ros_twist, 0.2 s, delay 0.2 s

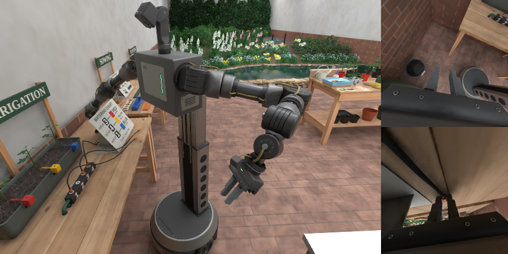R 208 -790 17, -44 -53 -73, 77 -63 0, 14. L 259 596 330, 51 -26 -82, -46 -89 0, 24. Base. Camera 624 860 831, -56 -67 -48, -75 66 -3

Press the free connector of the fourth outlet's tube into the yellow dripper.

right_twist: {linear: {x: 0.016, y: 0.011, z: 0.085}, angular: {x: 0.17, y: -0.20, z: -0.06}}
right_gripper: {position: 0.000}
left_twist: {linear: {x: 0.000, y: 0.000, z: 0.000}, angular: {x: 0.00, y: 0.00, z: 0.00}}
left_gripper: {position: 0.024}
cmd_vel: {linear: {x: 0.000, y: 0.000}, angular: {z: 0.00}}
